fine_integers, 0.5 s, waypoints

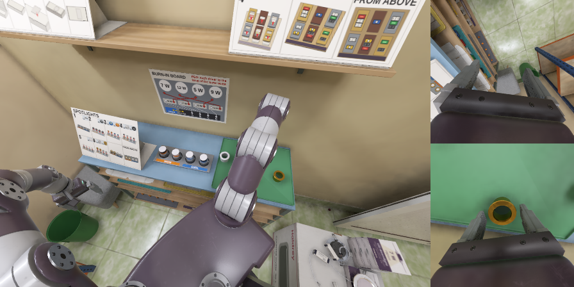R 214 -609 50, 0 1 -100, 54 84 1, 74. L 536 228 130, 0 0 -100, 0 100 0, 94. Base. Head -42 53. Camera -3 -52 816, 45 -41 -80, -67 -74 0
21361,-60920,4967,-8857,-30091,-150,7359,53624,22792,12964,1,-31397,-28,9400,0,0,0,-7378,9210

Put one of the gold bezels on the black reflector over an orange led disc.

21353,-60939,4061,-8882,-30177,-91,5058,53615,22792,12969,1,-31407,-13,9400,7,-3,4,-7351,9203
